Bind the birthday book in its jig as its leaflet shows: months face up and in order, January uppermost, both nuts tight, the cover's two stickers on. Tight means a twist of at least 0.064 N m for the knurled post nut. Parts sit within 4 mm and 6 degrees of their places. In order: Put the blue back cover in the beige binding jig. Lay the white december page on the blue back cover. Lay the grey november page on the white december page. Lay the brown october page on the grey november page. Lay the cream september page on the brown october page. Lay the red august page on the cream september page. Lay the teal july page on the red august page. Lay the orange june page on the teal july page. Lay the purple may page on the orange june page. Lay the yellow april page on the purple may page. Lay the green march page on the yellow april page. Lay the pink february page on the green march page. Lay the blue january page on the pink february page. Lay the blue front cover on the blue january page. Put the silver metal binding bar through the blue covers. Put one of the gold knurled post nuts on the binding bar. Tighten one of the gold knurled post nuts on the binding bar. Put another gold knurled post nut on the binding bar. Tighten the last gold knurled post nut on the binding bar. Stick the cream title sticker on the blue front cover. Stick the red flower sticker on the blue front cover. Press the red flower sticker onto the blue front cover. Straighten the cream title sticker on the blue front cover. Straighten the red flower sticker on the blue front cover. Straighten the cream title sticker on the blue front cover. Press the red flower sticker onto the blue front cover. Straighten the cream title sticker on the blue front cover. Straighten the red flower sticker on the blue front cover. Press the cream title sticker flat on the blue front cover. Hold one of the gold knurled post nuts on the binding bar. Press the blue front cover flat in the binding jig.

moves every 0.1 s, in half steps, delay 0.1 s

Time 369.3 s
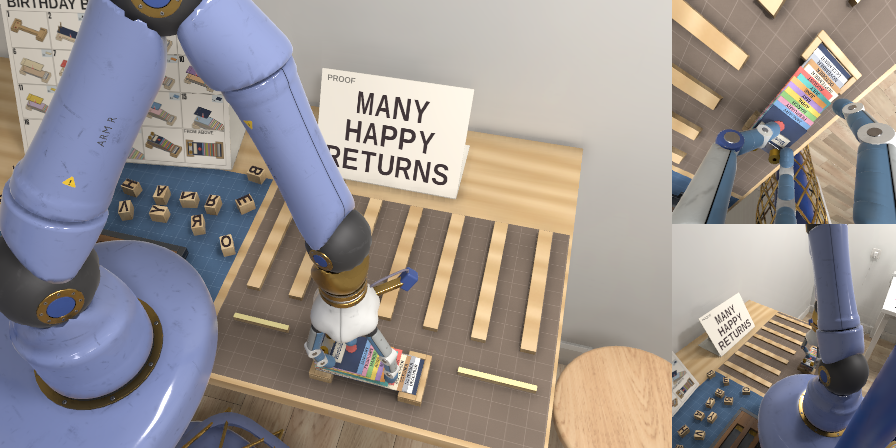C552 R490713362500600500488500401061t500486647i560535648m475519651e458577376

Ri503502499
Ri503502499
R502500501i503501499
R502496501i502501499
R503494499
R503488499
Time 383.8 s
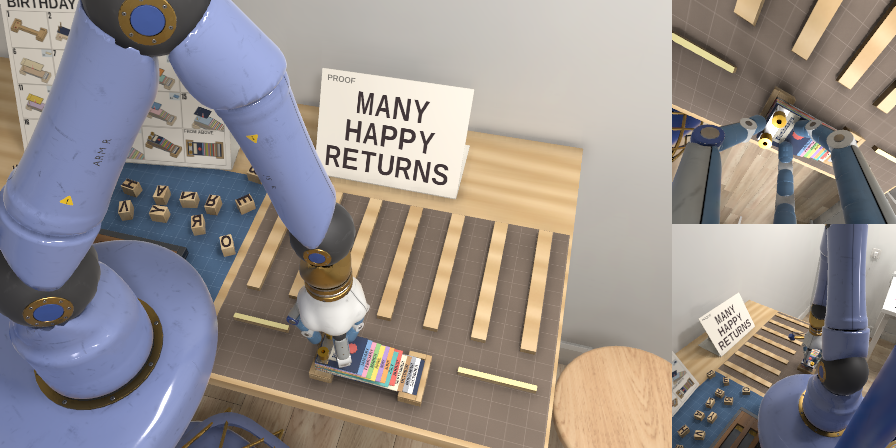C552 R485713365500600500595500470033t500468646i516512649m483512650e458574365

R500494500
R500488500m503499500
R500482500m502499500
R498482499m502499500
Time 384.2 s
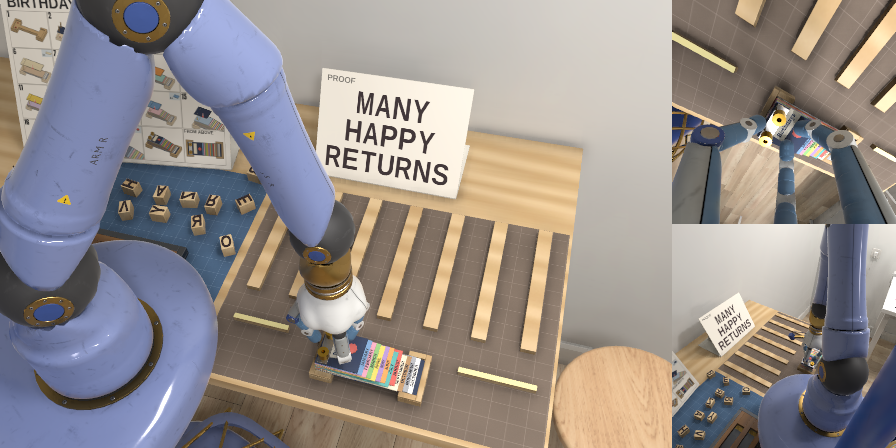C552 R486711365500600500595500470031t500468646i516512649m487511649e457573365

R500484500
R500490500
hold
hold
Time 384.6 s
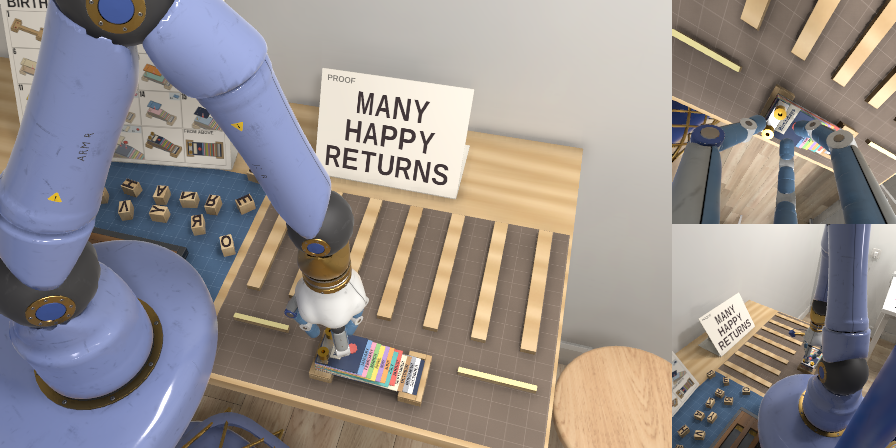C552 R485708365500600500595500470029t500468646i516512649m489511649e453571365

R504500500500488500500t500502500i496495498m499497498
R509502499500472500500t500508500
R512502498500454500500t500512500
R512502498500438500500t500512500m499499499
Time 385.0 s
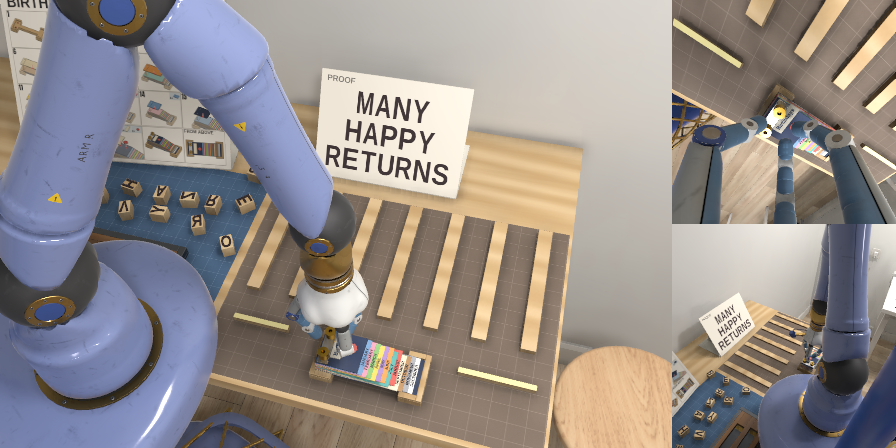C552 R486708364500600500598500480024t500471646i514509647m489508647e454571365

R512502498500428500500t500506500i499498499m500499499
R513502499502426501500t500502498i493496497m506496497
R513502499502428501500t500502500i500499500m499500500
R512502498500432500500t500502500i499499500m501499500
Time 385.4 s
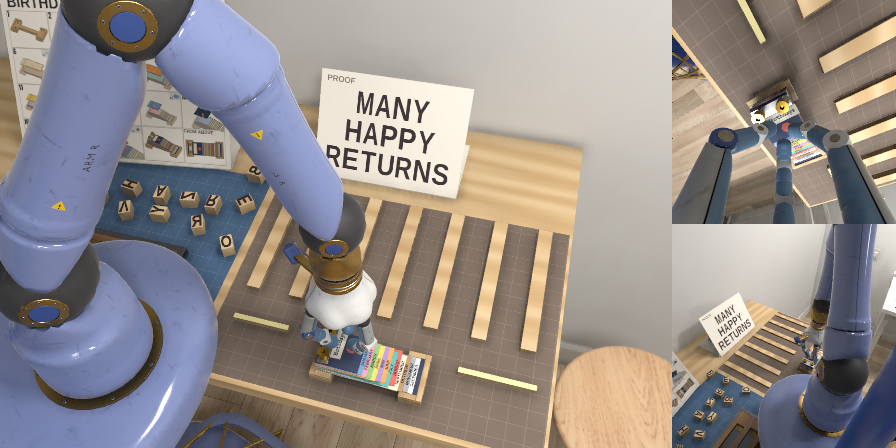C552 R489709364500600500595500532013t500482646i511506646m489506646e457572361

R509500499500448500500t500507498i493496496m507496496
R507500499500468500500t500513494i485491490m516491490
R505500498500484500500t500500501i503502501m497502501
R502500501500494500500t500499501i499501500m501501500
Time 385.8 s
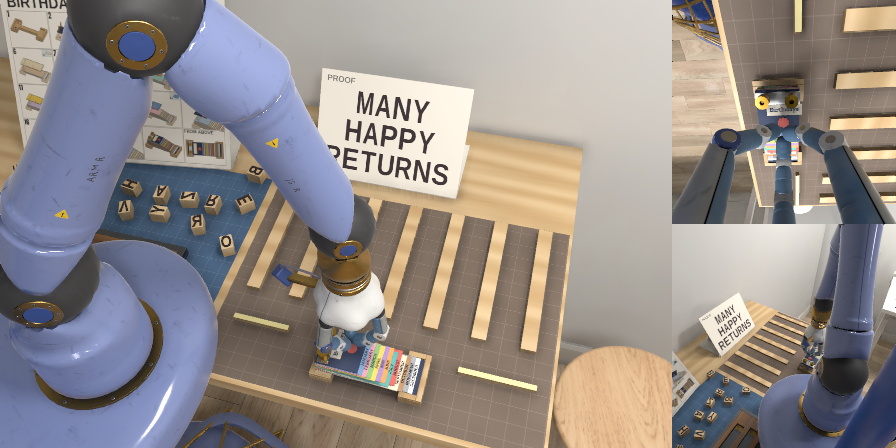C552 R491709364500600500575500566000t500489644i506502643m494502643e458572357

Rt500497503i506505504m494505504
R500500500
Ri504503502m496503502
hold
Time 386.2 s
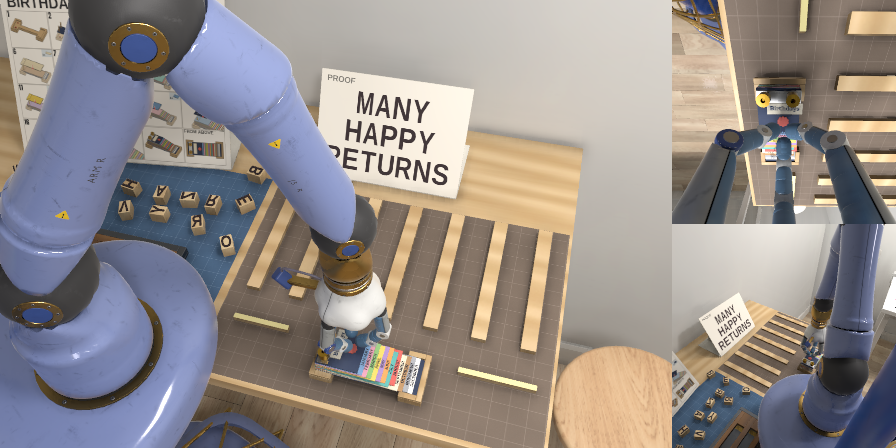C552 R491709364500600500573500568009t500486646i511506646m490506646e459572357

hold
R497510501
R496520500
R496520500
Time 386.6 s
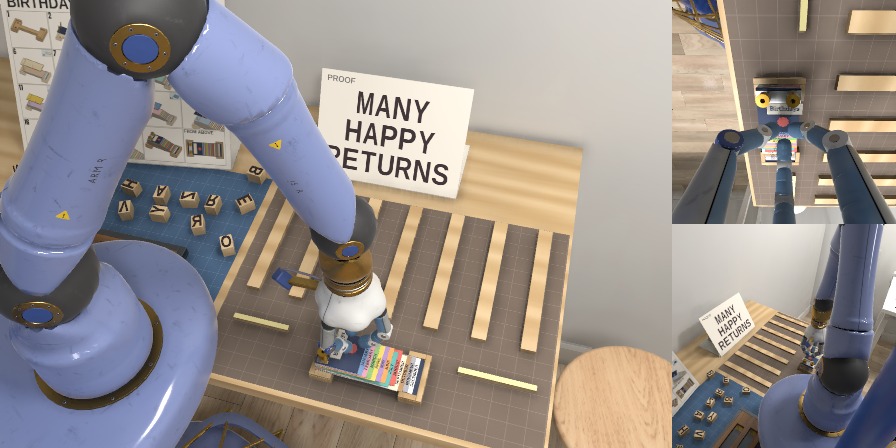C552 R491710364500600500573500568012t500486647i512507647m488507647e459573357

R497514501
R498510499
R500508500
hold
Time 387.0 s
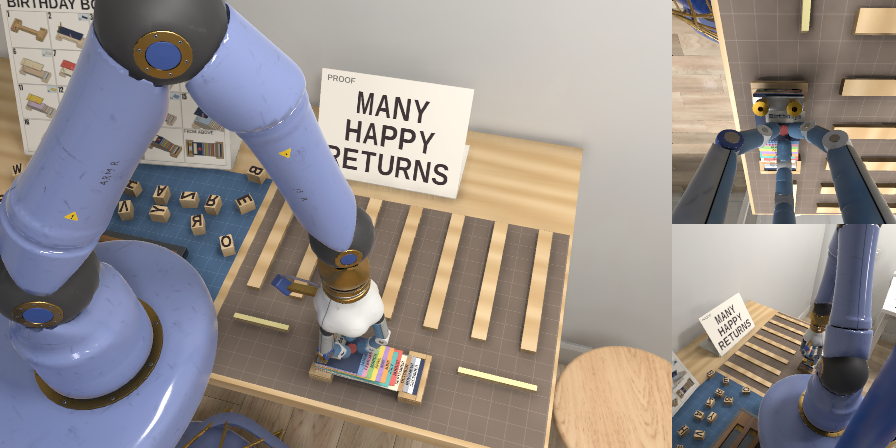C552 R491713364500600500573500568012t500486647i512507647m488507647e462575358

R500502500
hold
hold
Rm499500500
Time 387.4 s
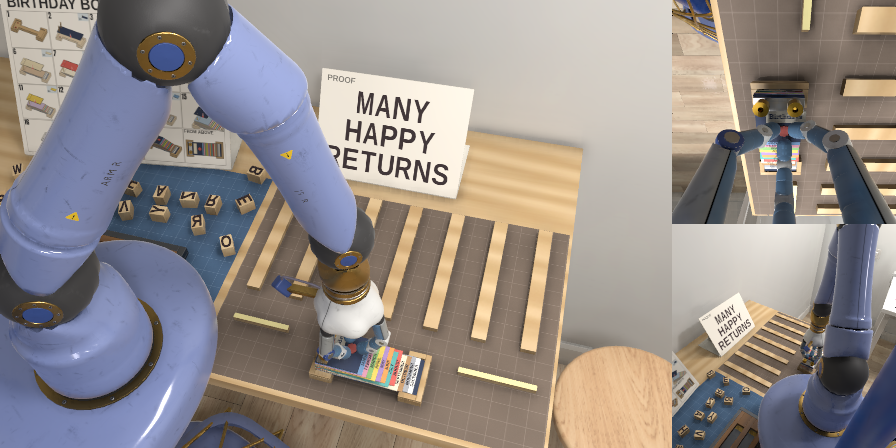C552 R491714364500600500573500568012t500486647i512507647m488507646e462575358

Rt500499500
hold
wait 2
Ri501500500
hold
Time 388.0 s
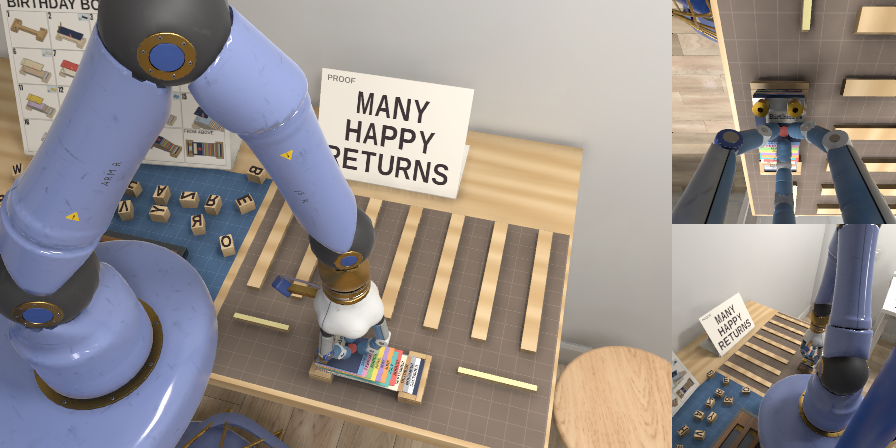C552 R491714364500600500573500568012t500486646i512507646m488507646e463575358

hold
Rt500504500i497498500m503498500
Ri496498500m504498500
Rt500504500i496498500m504498500
Rt500504500i496498500m504498500
Rt500504500i496498500m504498500
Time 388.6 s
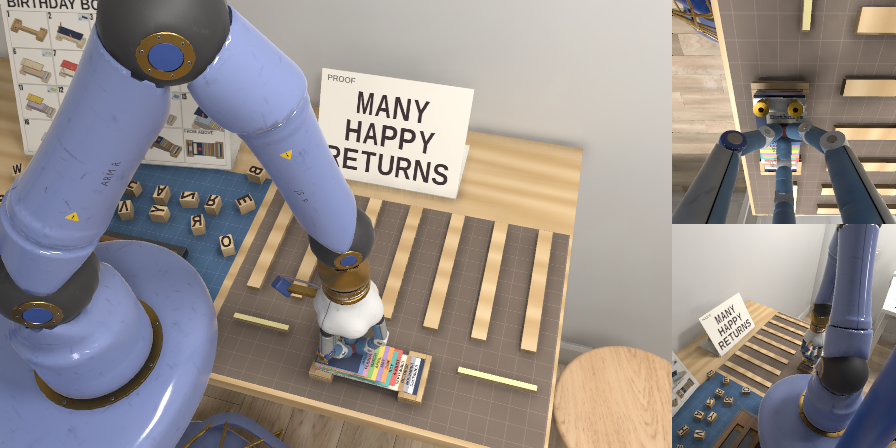C552 R491714364500600500573500568006t500490646i510506647m491505646e462575358

Rt500505500i495497500m504497500
Ri495497500m505497500
Rt500503498i495497497m505497497
Rt500505496i492496494m508496494
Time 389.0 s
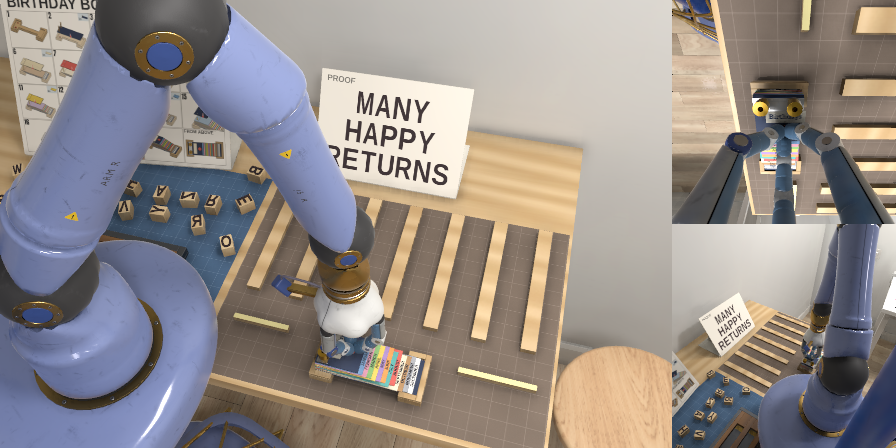C552 R491714364500600500573500568000t500493647i508504648m493504648e462575358

hold
hold
Ri492496496
Rm508496496
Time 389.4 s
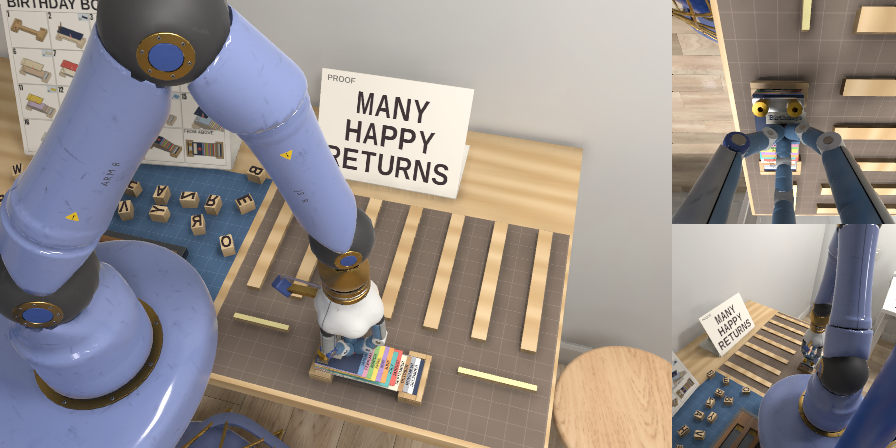C552 R491714364500600500573500568001t500492646i508504647m492504647e462575358

hold
hold
R500500500
R500498500
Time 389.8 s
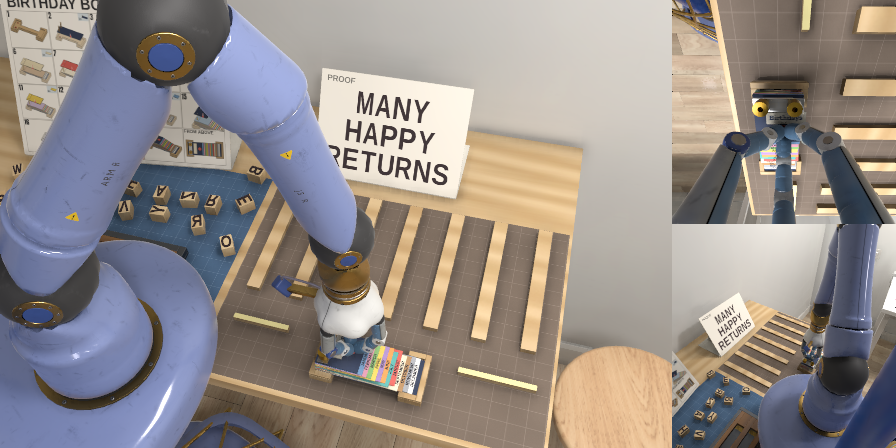C552 R491714364500600500573500568001t500492646i508504647m492504647e462575358

R500496500
R500496500
R500496500
R500496500
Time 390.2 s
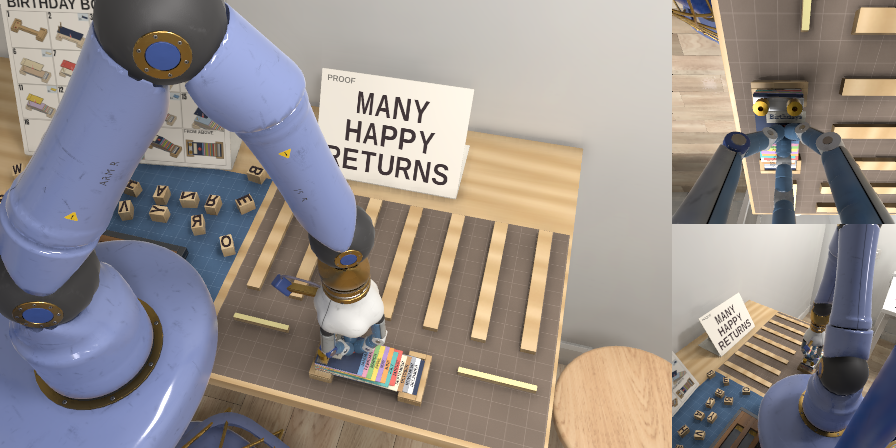C552 R491713364500600500573500568001t500492646i508504647m492504647e462575358

R502496496500502500500
R503498493500506500500
R504500491500508500500
R503500493500506500500
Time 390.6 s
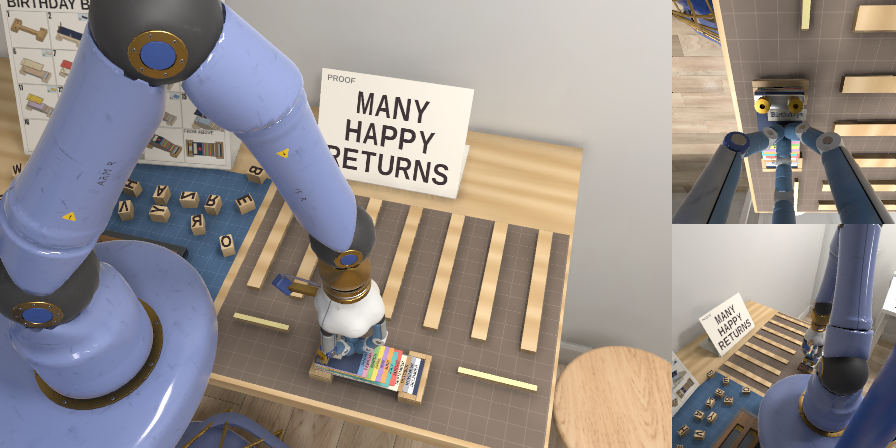C552 R491713363500600500575500566001t500492646i508504647m492504647e461574357

R502500496
R501500498
hold
hold
R500502500
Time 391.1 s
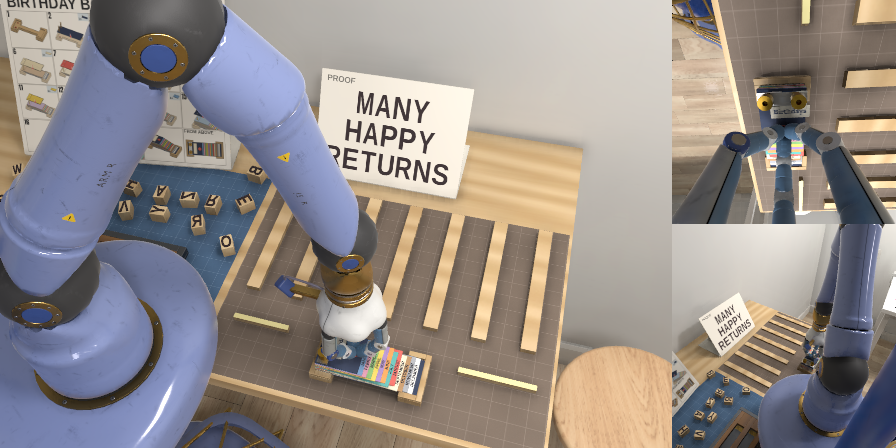C552 R492713362500600500577500564001t500492646i508504647m492504647e462574357

R503504499
R503504499
R500504500
hold
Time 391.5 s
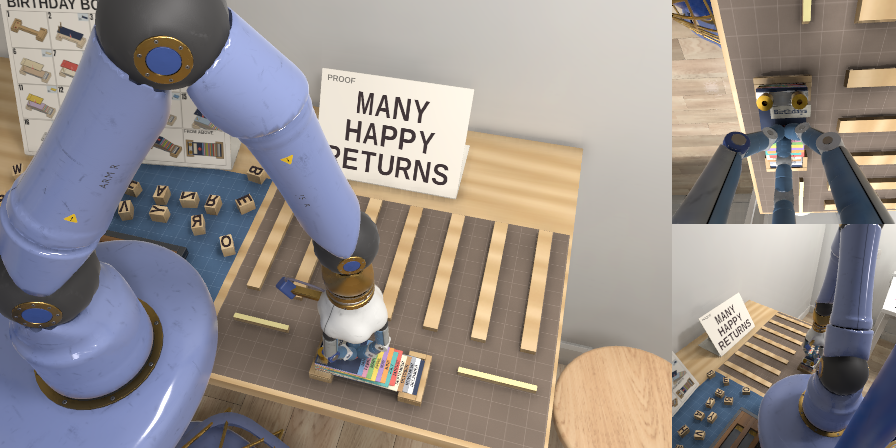C552 R492713362500600500576500564001t500492646i508504647m492504647e462575357

R500502500
hold
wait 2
Rt500498500i502501500m498501500
hold
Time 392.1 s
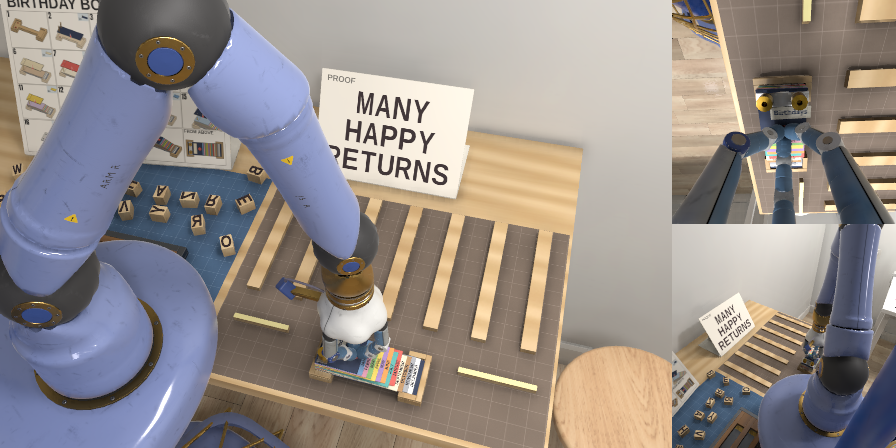C552 R492714362500600500576500564001t500492646i508504647m492504647e463575357

Rt500498500
Rt500497500
Ri502501500m498501500
Rt500497500
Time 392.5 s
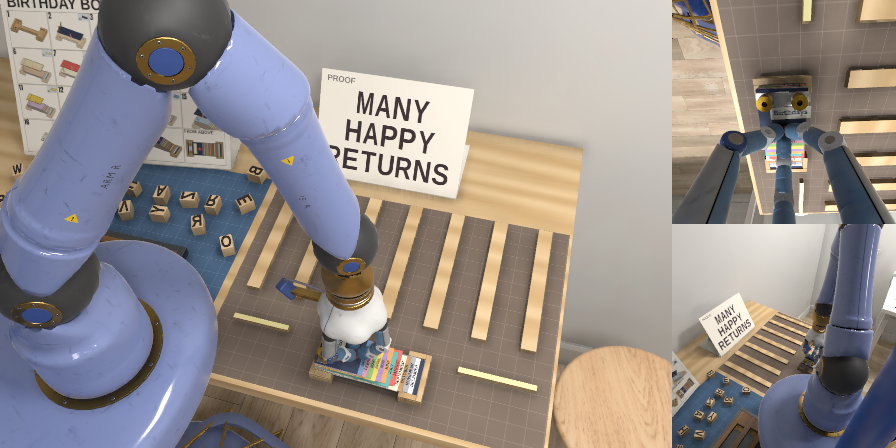C552 R492714362500600500576500564004t500490646i509505647m491505647e463575357

Rt500497500i502501500
Rt500497500i502501500m498501500
Ri503502501
Rm498502500
Rm498501501
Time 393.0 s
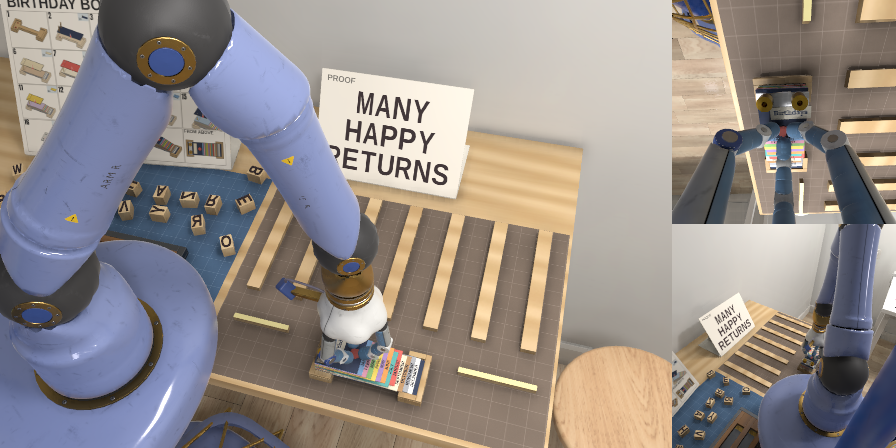C552 R492714362500600500576500564011t500485646i511506646m489506646e463575357

Ri503502501
hold
Ri503502501
hold
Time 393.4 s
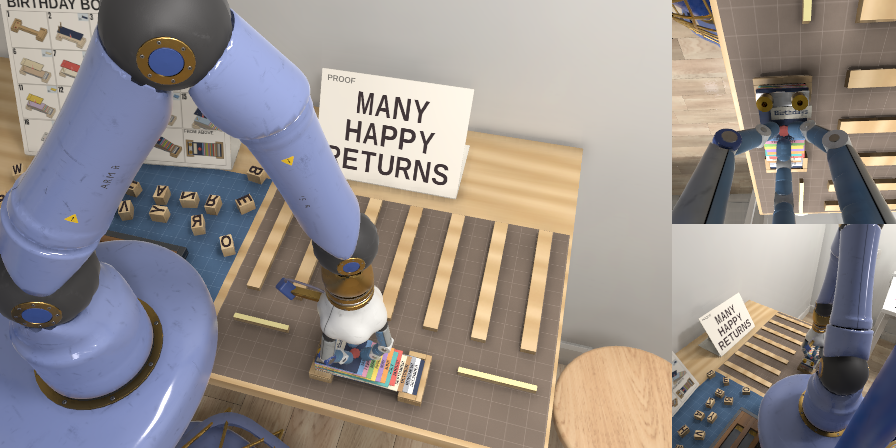C552 R492714362500600500576500564013t500485646i513507647m487507647e463575357

Ri501501501
Ri500500501
hold
hold
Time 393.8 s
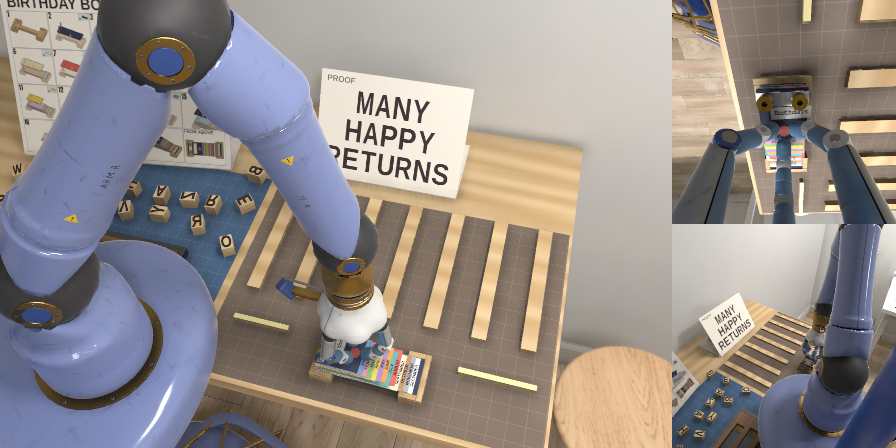C552 R492714362500600500576500564014t500485646i513507647m487507647e463575357

R500500500
R500498500
R500494500
R503492503
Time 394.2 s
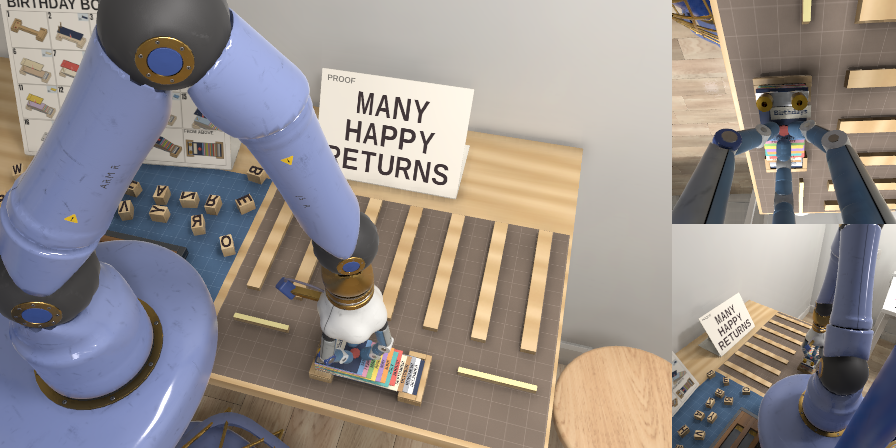C552 R492714362500600500576500564014t500485646i513507647m487507647e463575357

R513494512
R518498518m500500499
R513504512
R503508503
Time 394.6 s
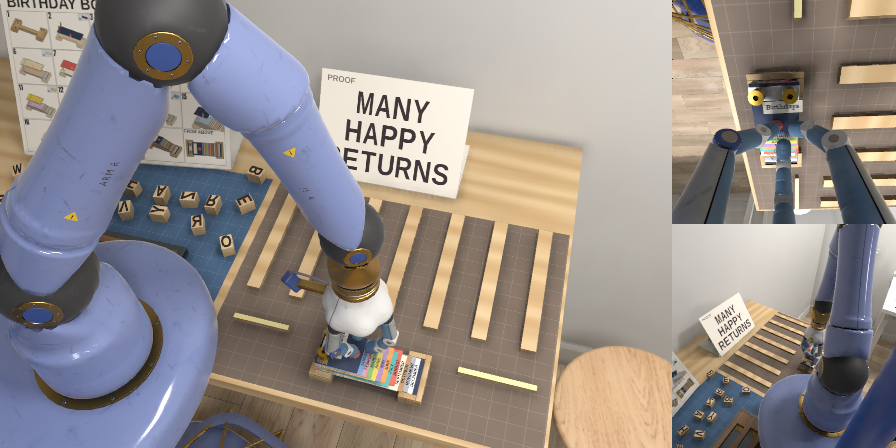C552 R494712364500600500576500564014t500485646i513507648m487507647e462575358

R500508500m499501500
R500506500
Rt500499501
R500502500
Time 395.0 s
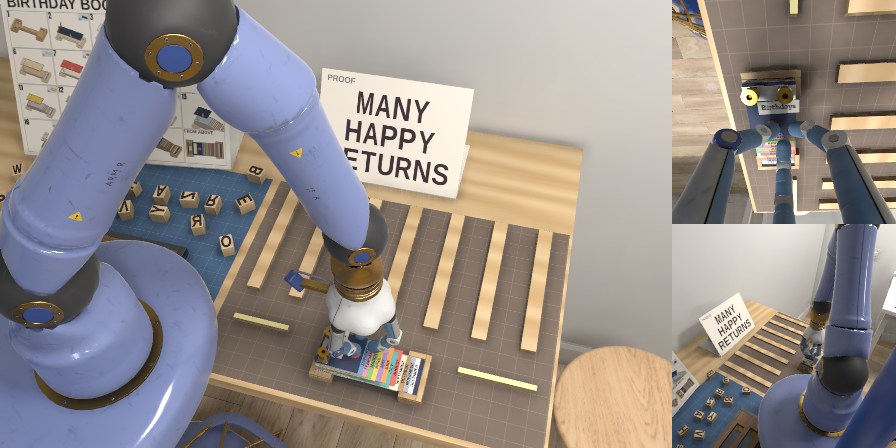C552 R495714365500600500576500564014t500486646i513507648m487508647e464576359

R500500500
R500494500
R498484499
R500478500
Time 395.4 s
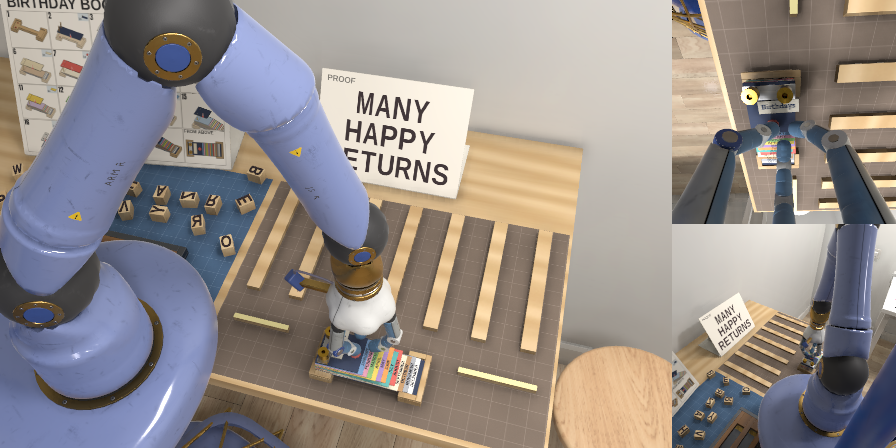C552 R495713365500600500576500564015t500485647i513507648m486508647e463576359

R500478500
R500482500
R500490500
hold
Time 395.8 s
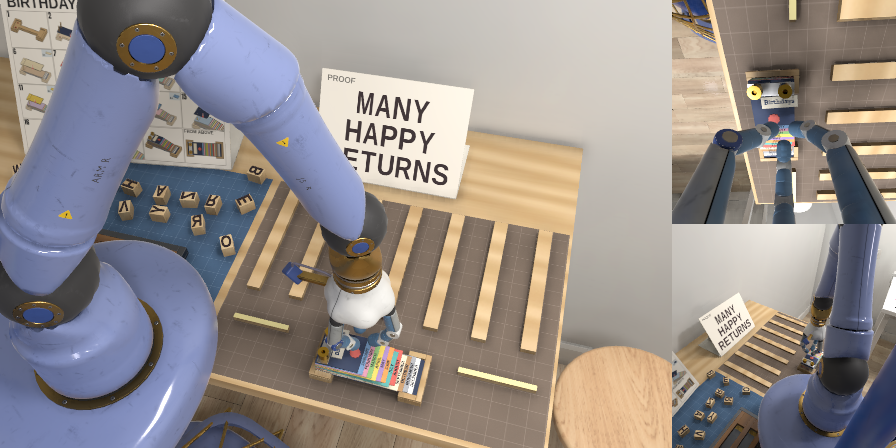C552 R494709365500600500576500564015t500485647i513507648m486508647e459573358

hold
R495500502500512500500
R488500504500526500500
R481500503500544500500
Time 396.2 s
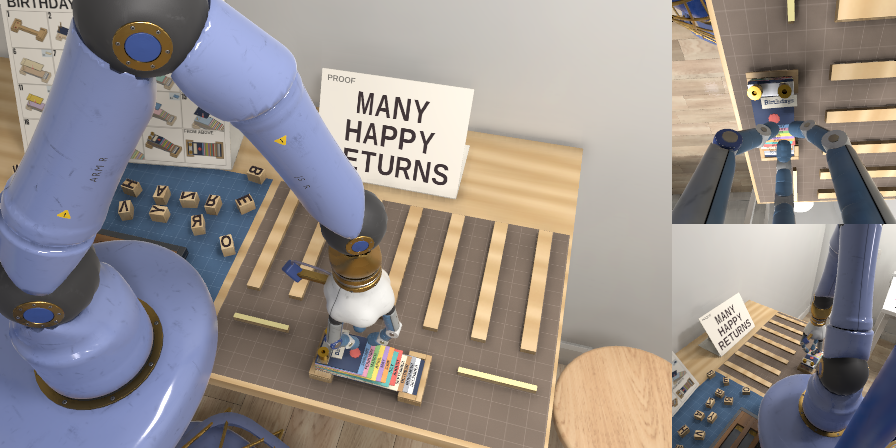C552 R494708365500600500577500563015t500485647i513507648m486508647e459573358

R477500504500560500500
R477500504500568500500
R476500505500570500500
R479500504500568500500
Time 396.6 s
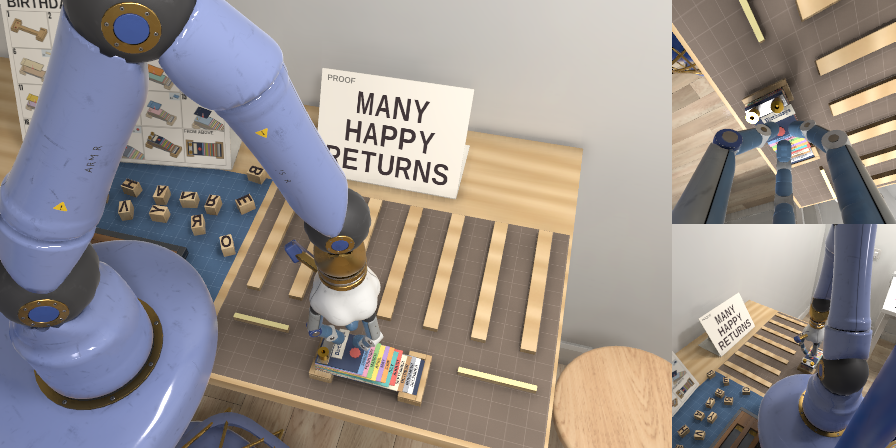C552 R489708366500600500597500523015t500485647i513507648m486508647e456572362

R477500504500564500500
R481500503500548500500
R488500504499532502500
R493498501499516502500
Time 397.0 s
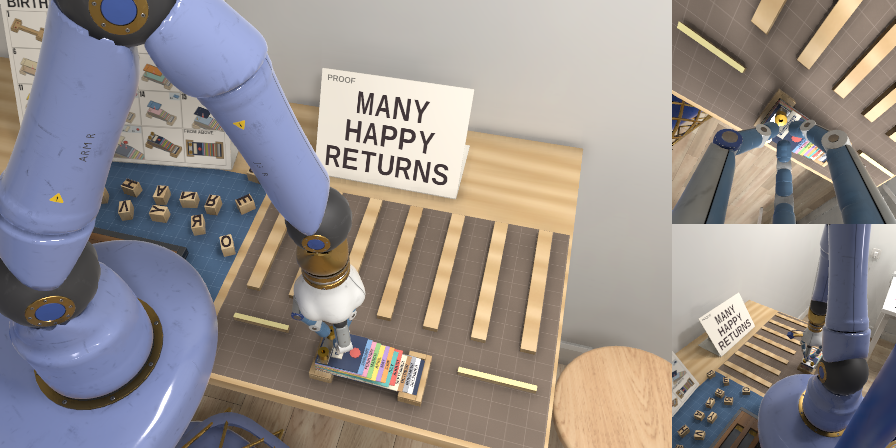C552 R485709367500600500597500477015t500485647i513507648m486508647e453571365

hold
R497500501
hold
R500500500
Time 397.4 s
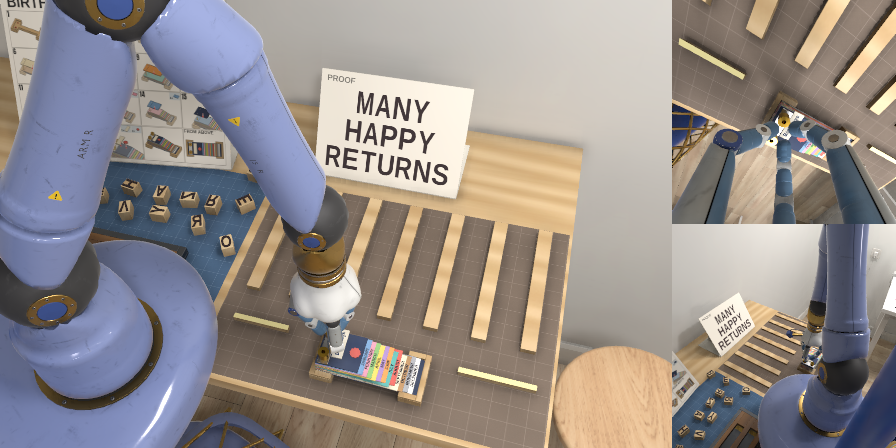C552 R484708367500600500595500470015t500485647i513507648m486508647e453571366

hold
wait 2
Rt500494499i504503500m496503500
Rm496503499
Rt500493499i504503499m496502499
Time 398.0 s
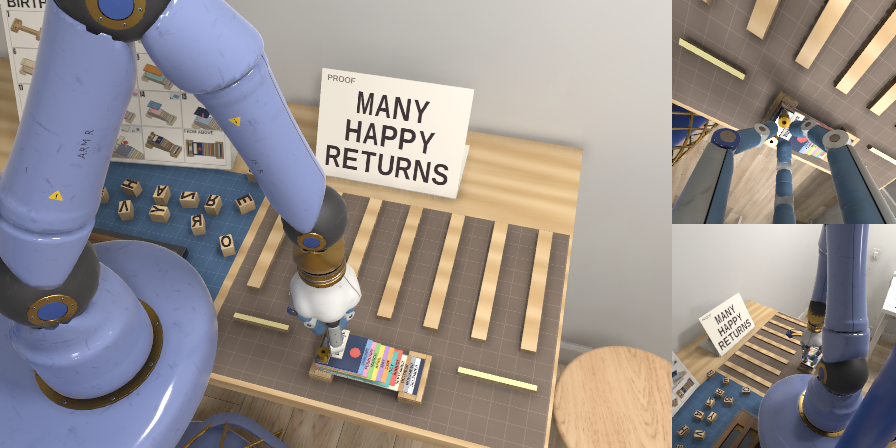C552 R484708367500600500596500471017t500483646i514508648m486508647e453571366

Rt500491500i504502499m495502499
Rt500490501i504502499m494503500
Rt500492501i504502499m493504501
Ri505503499m493504501
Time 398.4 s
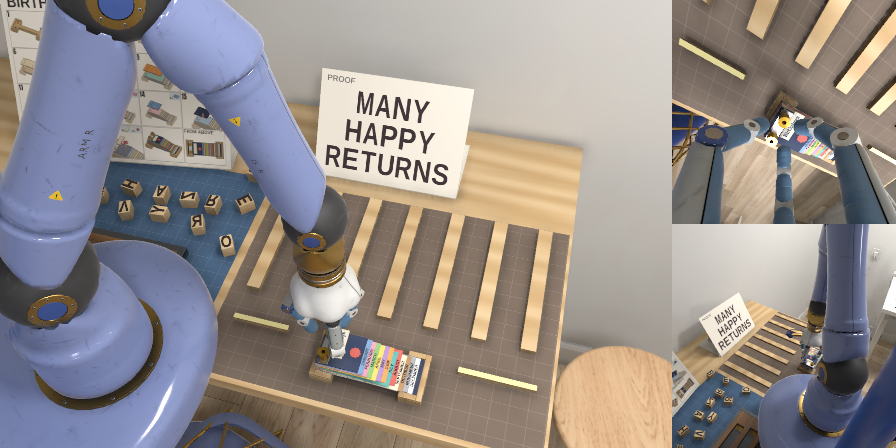C552 R484708367500600500596500471035t500471646i519511646m479512646e453571366

Ri506503500m494503501
Ri507504501
hold
hold
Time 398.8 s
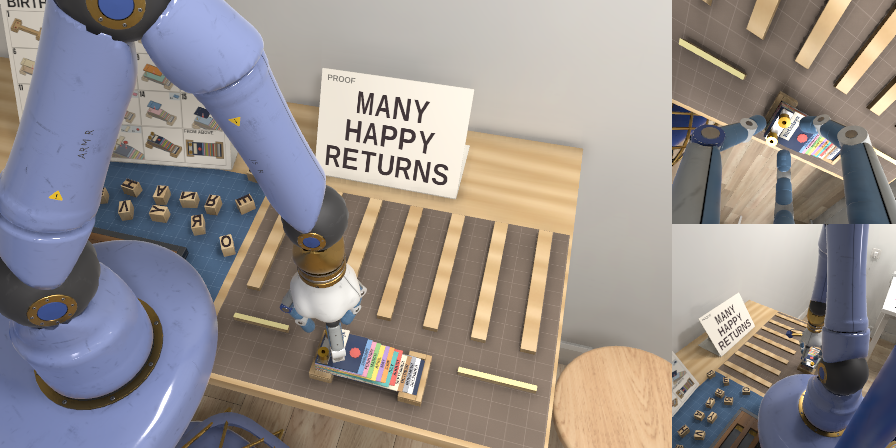C552 R484708367500600500596500471046t500468647i526515646m473515647e453571366

hold
Ri504502500m497502500
hold
hold
hold
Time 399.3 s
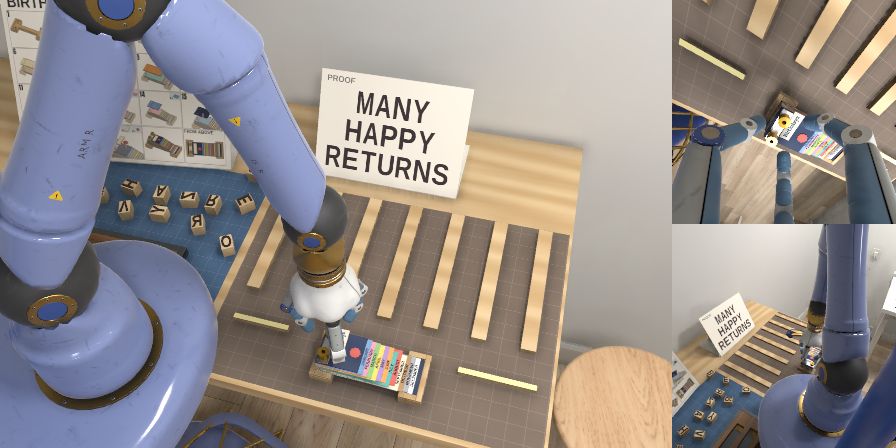C552 R484708367500600500596500471051t500468647i530517647m470517647e453571366

hold
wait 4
R500510500500498500500
R500520500500496500500
R500522500
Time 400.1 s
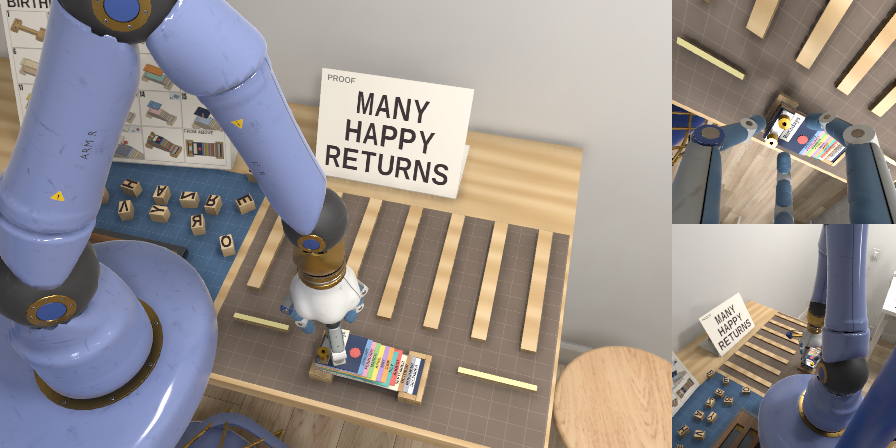C552 R484710367500600500596500471053t500468647i531518647m469517647e454571366

R500516500
R500512500
R500510500
R500506500
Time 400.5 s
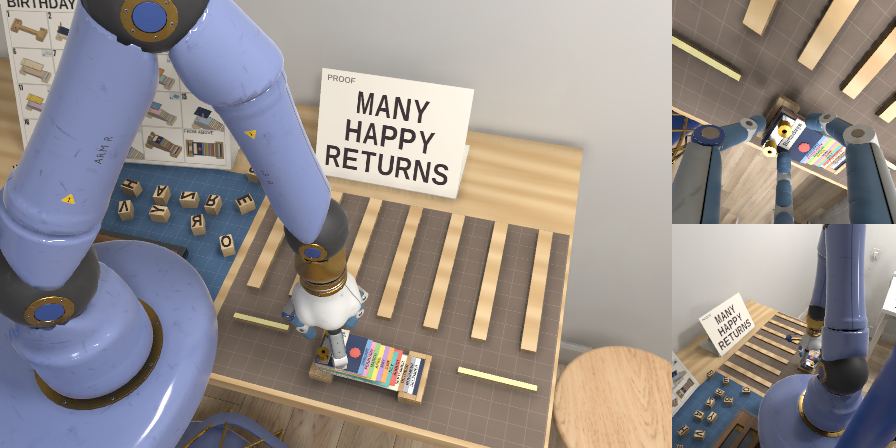C552 R484713367499600500596501472053t500468647i531518647m469517647e458574367

Rm499501500
hold
Rm498502501
Rm497502502
Rm497502502
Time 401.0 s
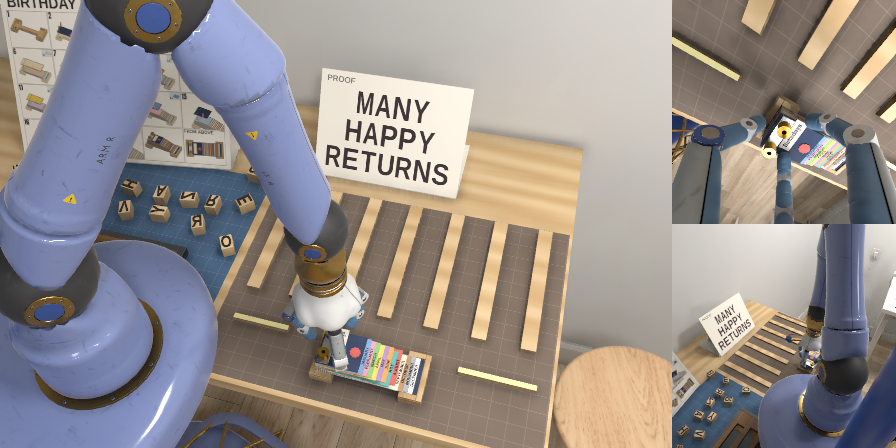C552 R484714367500600500596500472053t500468647i531518647m469518646e458574367

hold
hold
Ri496498501m502499500
Rm504497501
Ri495497501
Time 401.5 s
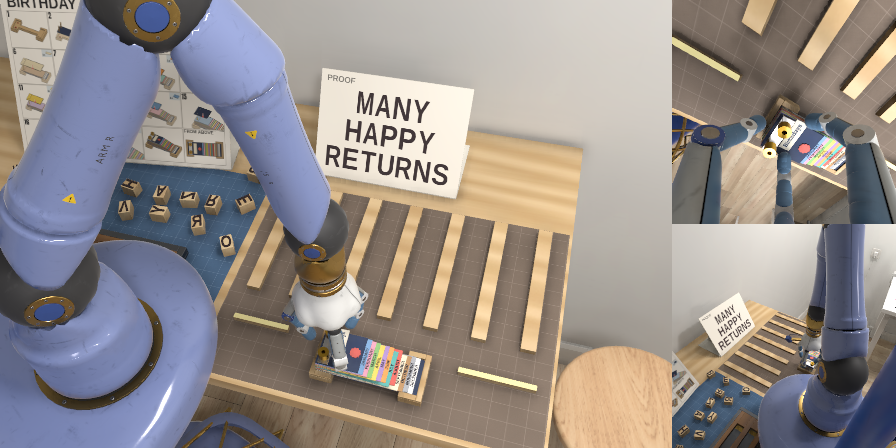C552 R484714367500600500596500472052t500468647i530517647m470518647e458574367

Ri494497500
Ri494496500
Ri493496499
Ri493496499
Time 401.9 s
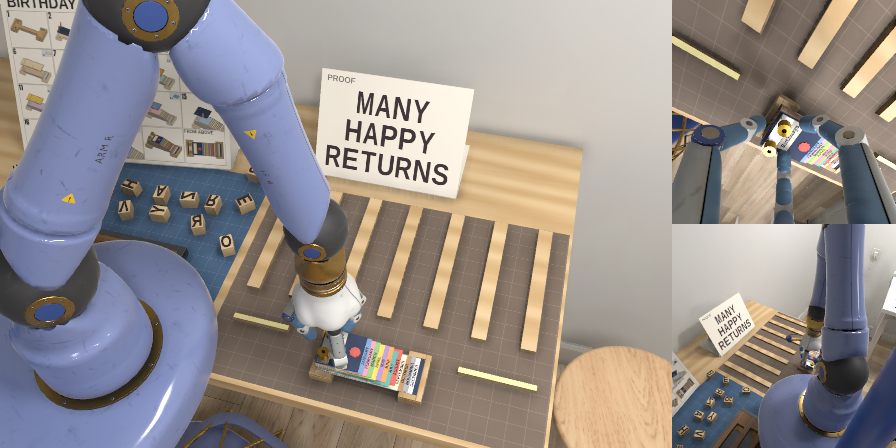C552 R484714367500600499596500472046t500468647i524514648m471517647e458574367

R499504502i492496498m503499501
hold
R499504502502500501500
hold
Ri494498498
hold
R497502501
R497500501
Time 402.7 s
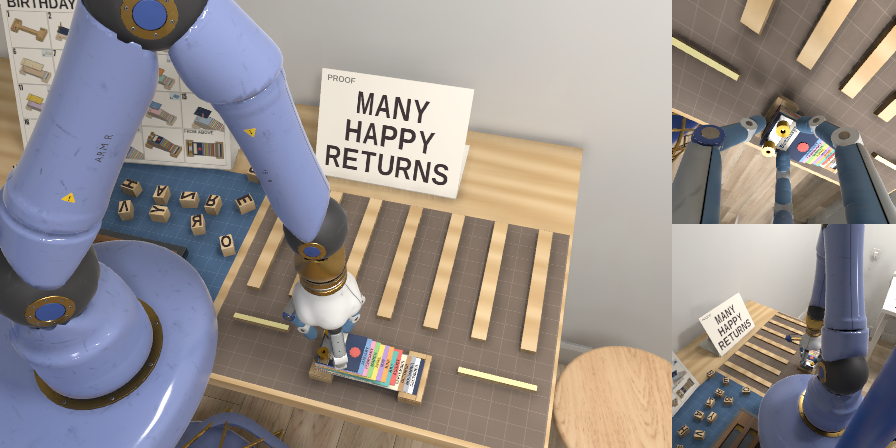C552 R484713367500600499596499472045t500468647i522512648m470516648e458574367

R498498499
R500496500
R500496496m502499500
R501498492500502500500m503499500
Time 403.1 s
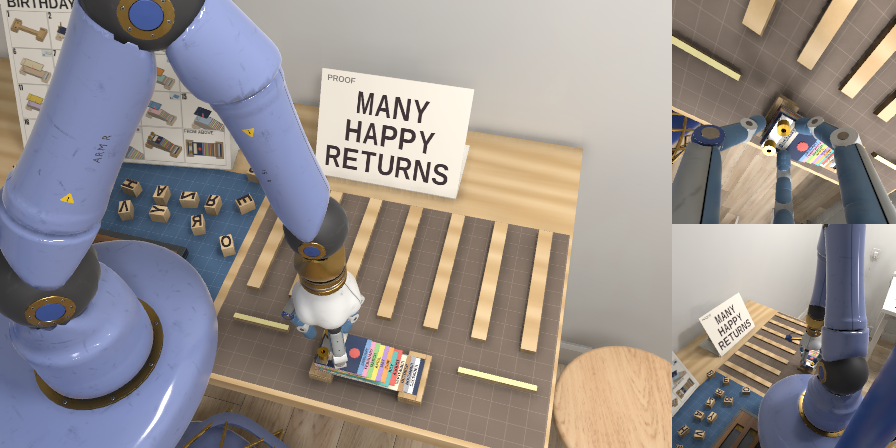C552 R484713367500600500596500472043t500468647i520511647m471516649e457573367

R502500490500504500500i496499499
R502500490i496499499
Ri495499499
Rm503498500
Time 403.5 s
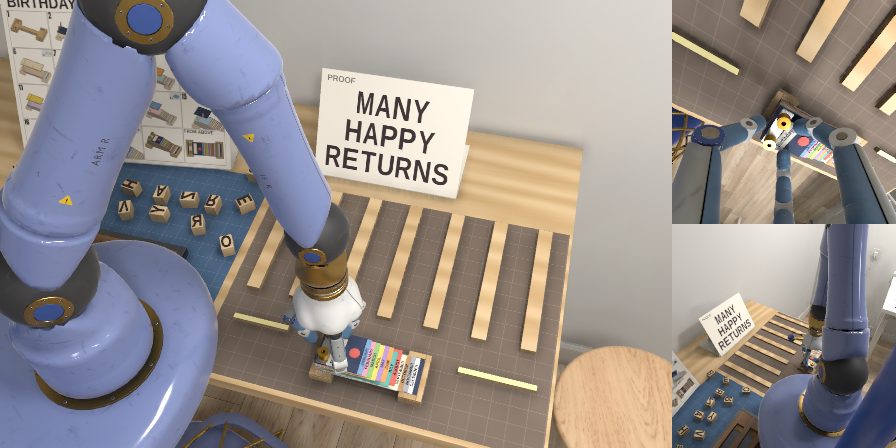C552 R484713365500600500596500470042t500468647i518510647m471516649e458573365

hold
hold
R502500501500496500500
R505500504500490500500
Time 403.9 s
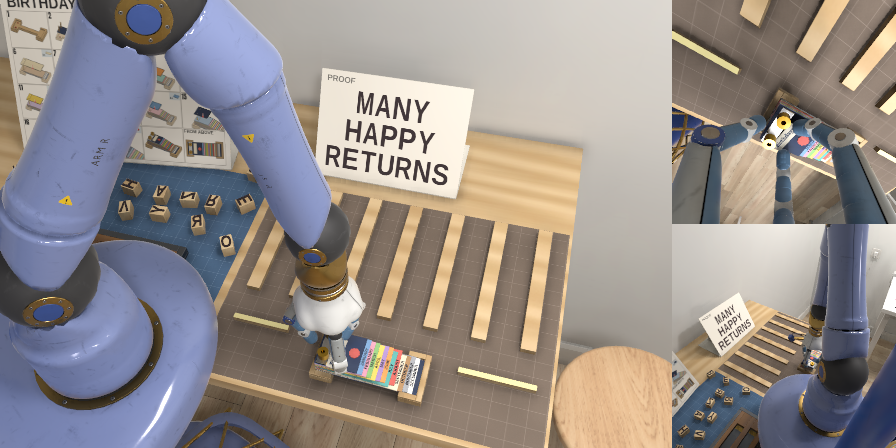C552 R484713365500600500596500471041t500468647i517510647m470516650e458573365

R507500505500488500500
R507500505500488500500
hold
hold
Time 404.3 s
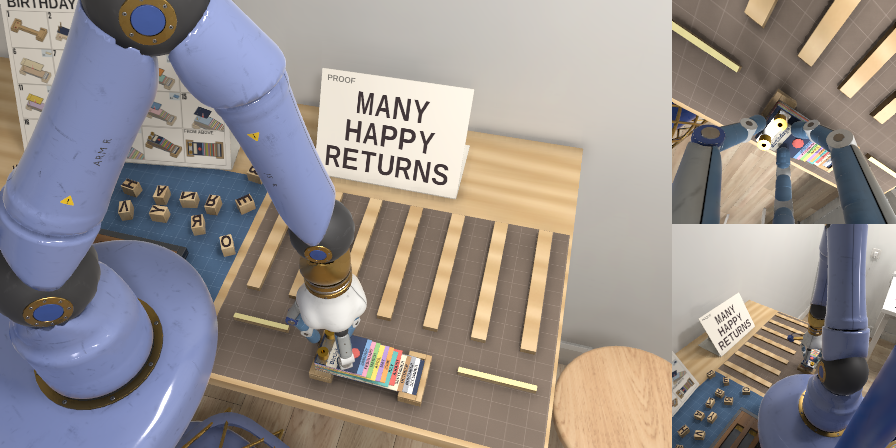C552 R485713366500600500598500479037t500468647i514510646m473514650e458573365

hold
R500494500
R500488500
R500484500
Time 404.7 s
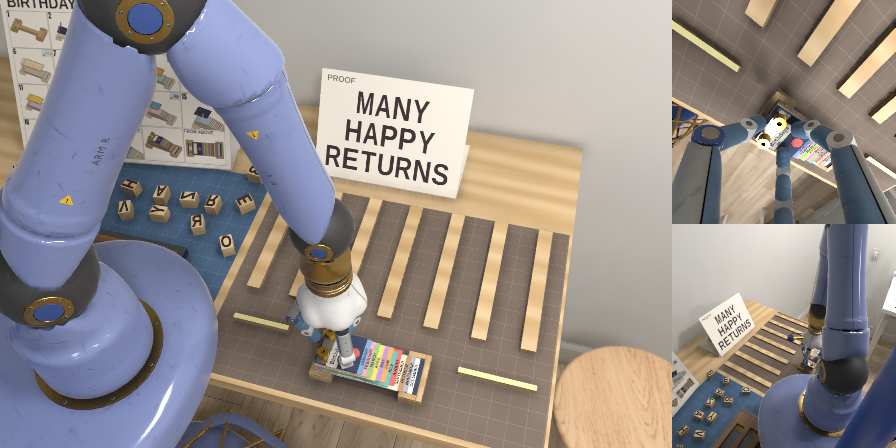C552 R485712366500600500598500479037t500468647i514510646m473514650e458573365

R496484498500502500500
R487488490500510500500
R480492481500516500500
R485496485500512500500
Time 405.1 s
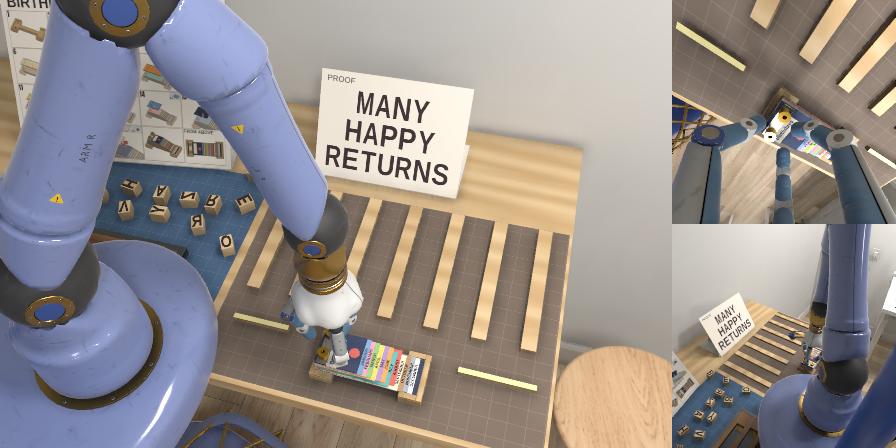C552 R483709364500600500597500474037t500468647i514510646m473514650e454571365

hold
hold
hold
hold
Rt500498500i505501499m496503499
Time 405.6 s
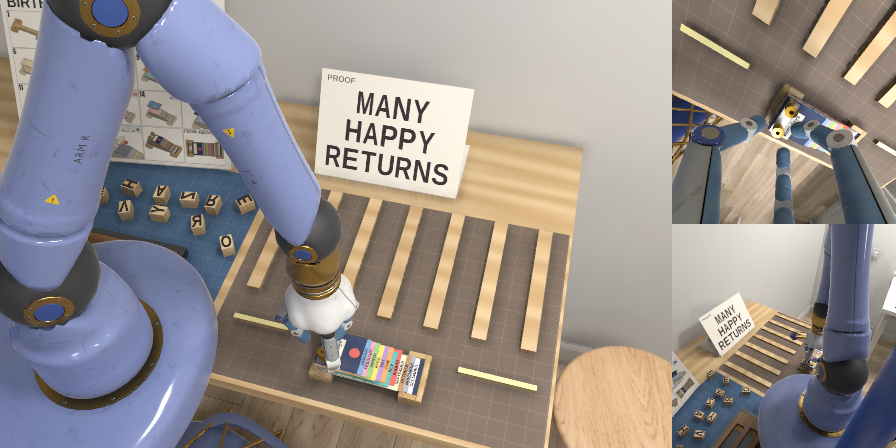C552 R482709363500600500596500471037t500468647i514510646m473514650e453570364

hold
Ri506502500m496503499
Ri507504501m497502499
Ri507504501m499501498
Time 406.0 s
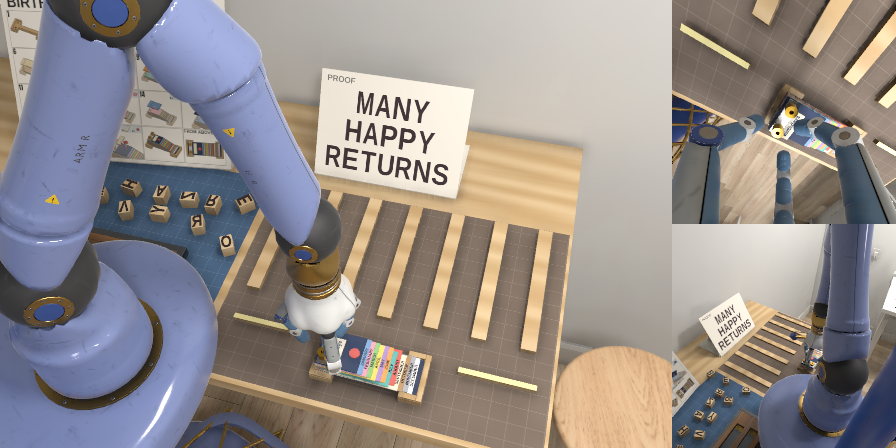C552 R482709363500600500596500471045t500466647i519511646m470517648e453570364

Ri507504501
hold
Ri503502500
hold
